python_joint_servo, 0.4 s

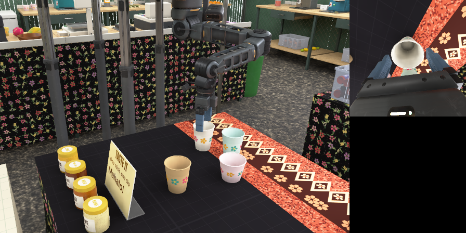R joints 20 88 97 104 94 84 62, 502 -489 111, 0 0 -100, 12 99 0, 94. Torso joints 259. Camera 697 -1639 658, -24 88 -41, 96 27 1
arm.servo_j([0.351, 1.532, 1.697, 1.816, 1.639, 1.462, 1.090])
arm.gripper.move(0.094)
torso.move(0.259)

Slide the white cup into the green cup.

arm.servo_j([0.351, 1.514, 1.719, 1.815, 1.669, 1.440, 1.088])
arm.gripper.move(0.074)
